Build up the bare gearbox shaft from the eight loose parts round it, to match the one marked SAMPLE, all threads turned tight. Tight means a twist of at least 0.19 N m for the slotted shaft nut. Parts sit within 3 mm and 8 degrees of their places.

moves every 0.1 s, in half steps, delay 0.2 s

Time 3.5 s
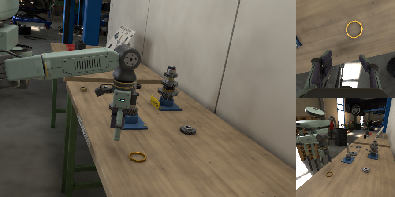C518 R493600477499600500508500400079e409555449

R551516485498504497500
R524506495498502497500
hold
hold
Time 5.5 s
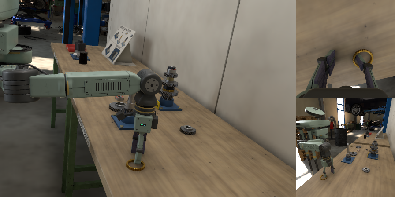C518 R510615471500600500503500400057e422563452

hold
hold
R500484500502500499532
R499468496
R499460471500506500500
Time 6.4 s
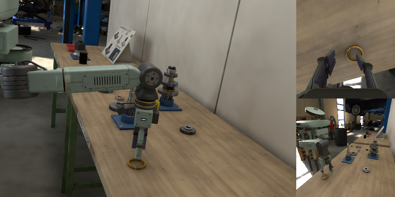C518 R510608466500600500500500400065e421560452

R498500491
hold
hold
R500510500
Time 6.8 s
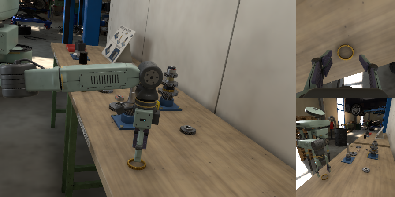C518 R509606460500600501496501400078e420560452

R501522502
R501534502
R501536502500500500489
R500530500
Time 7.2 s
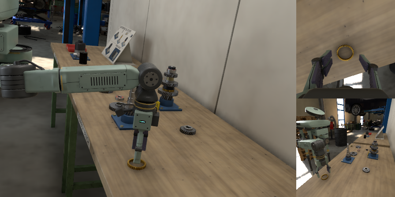C518 R509608460500600500496500400078e420561452

R499522498
R500510500
hold
hold
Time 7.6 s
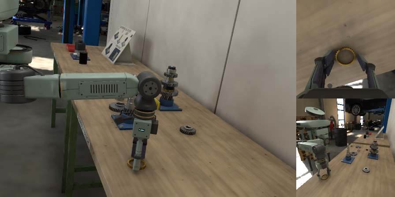C518 R509614460500600500496500400067e420564451

R500500500500500500479
hold
hold
hold
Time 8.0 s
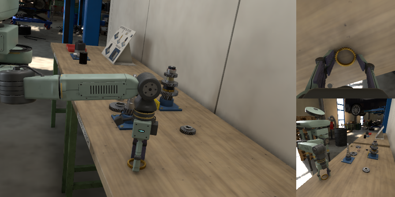C518 R510615460500600500496500400065e420564451

hold
hold
hold
hold
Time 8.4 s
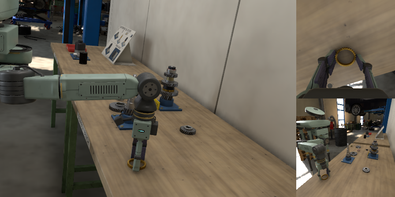C518 R510615460500600500496500400059e420564451

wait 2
R500484500500496500500
R496468505500492500500
R479456525500486500500
R458454551500482500500
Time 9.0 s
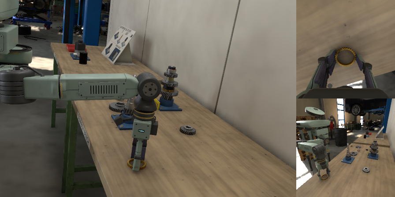C518 R509614460500600500497500400059e420563451

R441466571500480500500
R432484583500480500500
R430496587501480502500
R430496587502480503500e470488493
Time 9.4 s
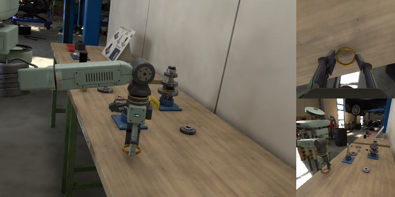C518 R502605469501600500508500400059e415559450

R432496586502480503500
R431496591501478502500
R437496594501478502500
R447496596501478502500
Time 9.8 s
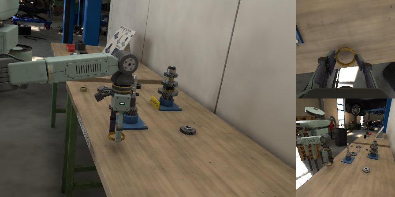C518 R488605487501600500523499403059e407557448

R455496603501478502500
R461494606501478502500
R473494607501478502500e553482525
R483496612501478502500e567480533
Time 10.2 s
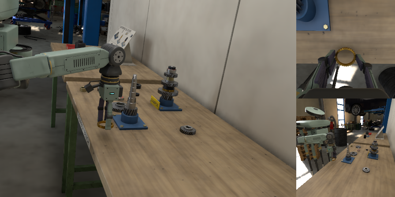C518 R477604507501600499538499407059e408555449

R495496614501478502500e578476544
R503496612503478500500
R513494612503478500500
R521494609502478499500
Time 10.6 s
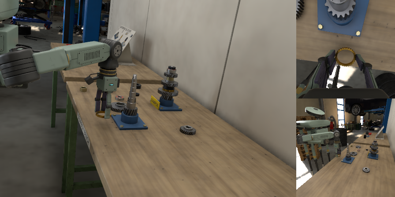C518 R473603529500600499552499414059e421551455

R527494610500478500500
R531496609502480499500e588506582
R532496611502480499500e589524586
R531498609502480499500
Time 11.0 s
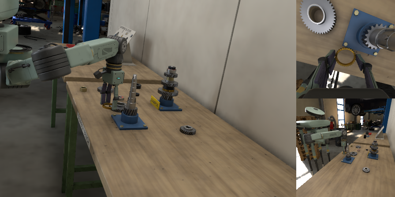C518 R476602551500600499564500423059e440548470

R531502602502480499500
R526506593502480499500
R519518563502484499500
R510526530500490497500
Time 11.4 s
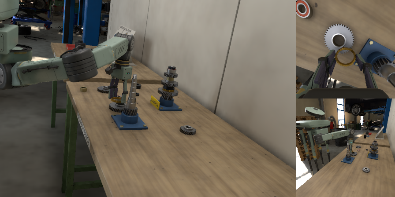C518 R483601573499600500575500433059e456551488

R503520508502494499500
hold
hold
hold
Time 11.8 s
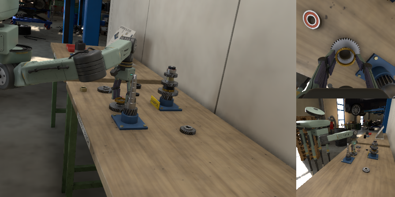C518 R485605582500600500580500440059e461553496

R500508500
R498516501
R498520501
R497518500
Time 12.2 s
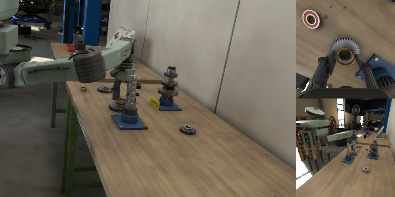C518 R485606582500600500580500440059e461554495

R499516498
R502514499
R502510499
R500504500
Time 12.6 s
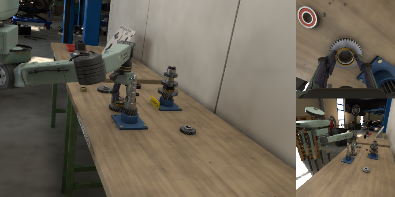C518 R485610582500600500580500440059e461555495

hold
hold
R500502500500502500515
hold
R500498500
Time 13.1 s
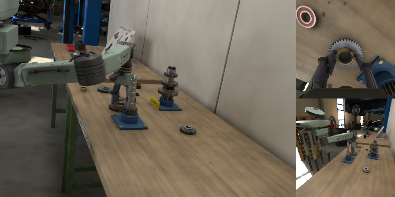C518 R485611582500600500580500440059e461556495

R500494500500498500540
R500482500503498498540
R499474498510496493540
R496478491527494480500
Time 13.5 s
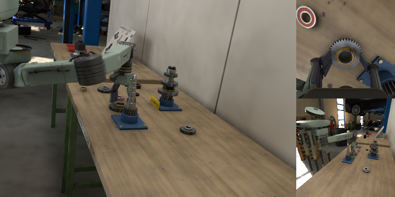C518 R485611582500600500580500440081e461556495

R494490485546490468500
R491500482555486464500
R491500484558486464500
R492500489546488471500
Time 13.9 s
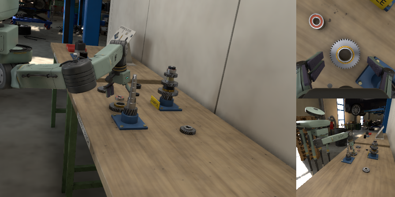C518 R484607580515596523583500444119e455559483

R494498492531492482500
R498500497516496491500
hold
hold
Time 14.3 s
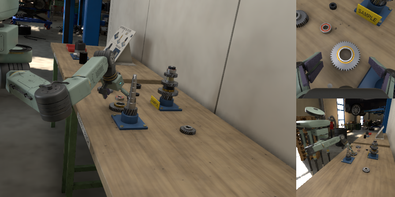C518 R483607578529581550587500451120e442577464

hold
R504510505
R507520512
R509528518
R510532520500500500491
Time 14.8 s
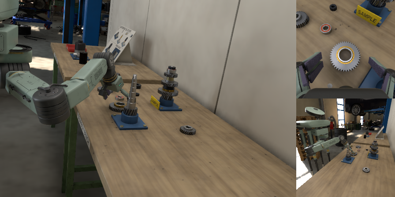C518 R483608579529581551587500451120e440579463

R509526516
R507518512
R502508506
R501504502
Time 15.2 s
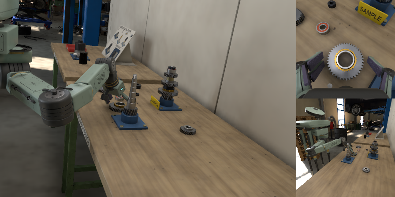C518 R485614582529581551587500451112e443581465

hold
R502500499500500500479
hold
hold
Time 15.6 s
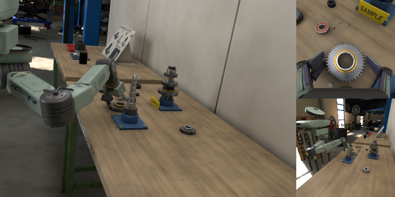C518 R485614583529581551587500451111e444582466

hold
R500500500
hold
hold
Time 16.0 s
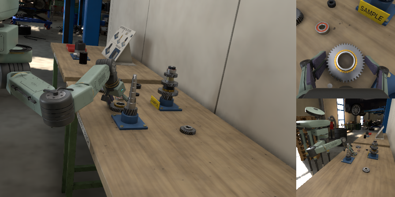C518 R485614583529581551587500451104e444582466

hold
R500484500500502500500
R502466499500504500500
R502430499502508499500
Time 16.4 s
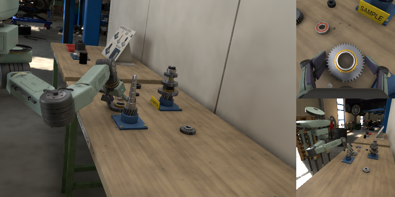C518 R485614583529581551587500451104e444582466

R501398494502512499500
R501384492500514500500
R503380490502516499500
R503384490502516499500
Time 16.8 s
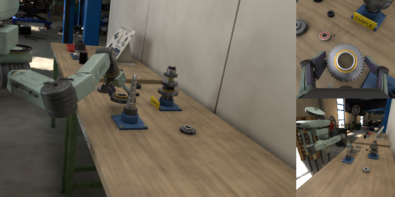C518 R486600582532581549584500445104e445574467

R503384488502516499500
R506386481500516500500
R512390469500518497500
R519400449500520497500
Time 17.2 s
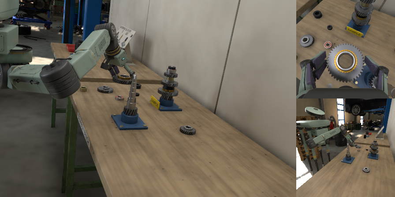C518 R486580580537581546578500437104e444560469

R524418428502520499500
R531446410500520500500
R535468399500520500500
R535488397500518500500
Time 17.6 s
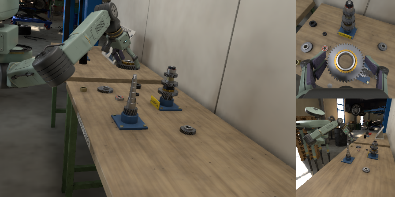C518 R490559568543581540568500426104e439550468

R532500402502514499500
R524502425500510497500
R516500448499508498500
R507496475
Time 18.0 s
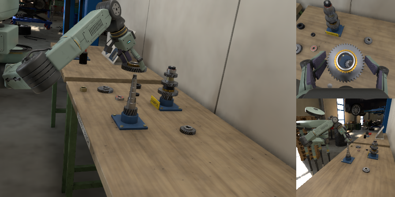C518 R497558548548581535559500419104e431554460

R501496492
hold
hold
hold
hold
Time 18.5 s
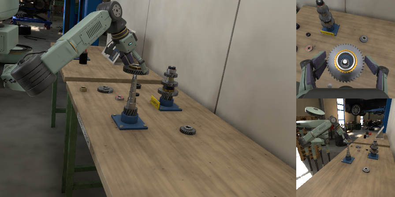C518 R499559544549581533557500418104e428556458

R497494500
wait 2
R496512501
R494532499
R496556498
R499568498
R498576501
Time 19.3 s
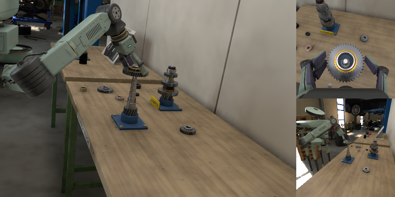C518 R498562544549581533557499418104e428558457

R497578500
R496576498
R496568498
R497552500
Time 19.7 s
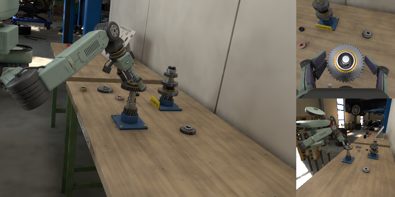C518 R499576544549581533557499418104e426567454

R497538500
R499526498
R497524500
R497520500
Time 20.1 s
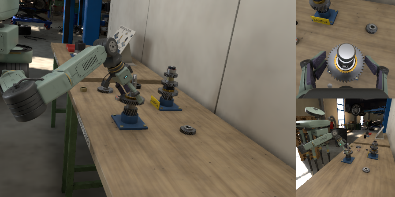C518 R498591544549581533557499418104e425575452

R497518500
R499508498
hold
hold
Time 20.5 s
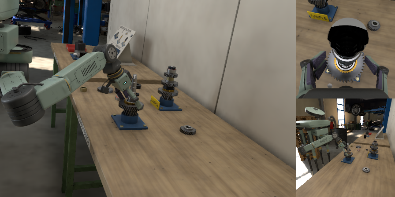C518 R498596544549581533557500418104e424578451

R497496500
hold
R499500498500502500514
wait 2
R498500501
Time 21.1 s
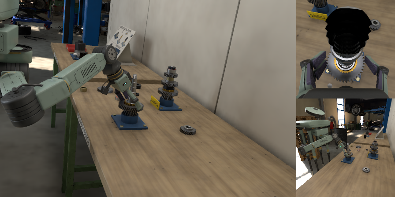C518 R498597544549581533557500418104e424578451

R493494498
R482488489500498500500
R463476473
R442460458
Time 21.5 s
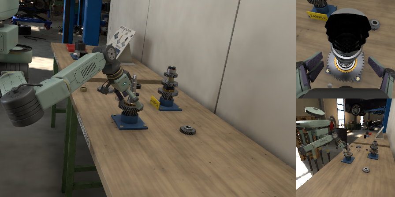C518 R498596544549581533556500417118e423578451

R426448458498500501460
R416442468500498503500
R430454507498496504500
R465478561496494505500
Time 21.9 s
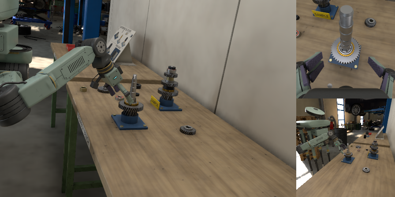C518 R487589537549581533557499418117e413577447

R496502602495492506500
R510512617496492508500
R513514615498494507500
R516514615498494504500
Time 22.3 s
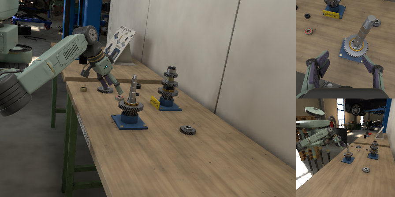C518 R479583546546583533560499420087e418568449

R517516617498492504500
R517516614498492504500
R517516614498494504500
R517516617497494502500
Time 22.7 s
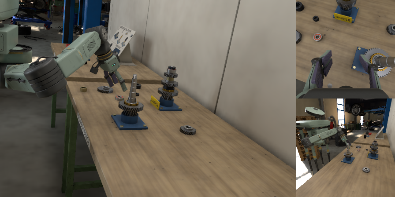C518 R482587570540585533563500423078e438557464

R516516615497494502500
R516514612498492504500
R517516617496492505500
R519516616496494505500
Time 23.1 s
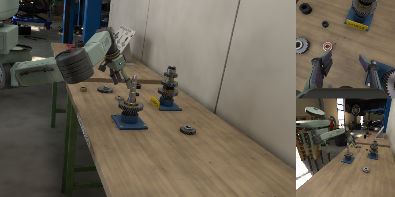C518 R485590593537587532567499425078e453550484

R517516614497494502500
R517516617497494502500
R517516617497492502500
R517516614498492504500
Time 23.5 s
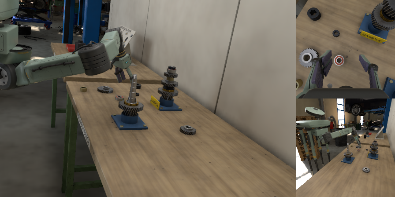C518 R488593616532590531570500429078e464548508

R518516611498494504500
R519518616497494502500
R519518616497494502500
R517518614497494502500
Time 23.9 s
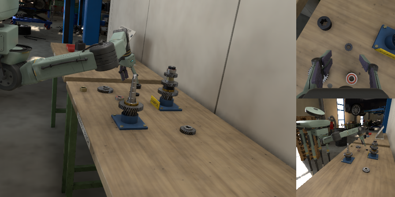C518 R492596640527592530573500432078e468550532

R518516611497494502500
R518516611498492501500
R515516594498494501500
R510512567
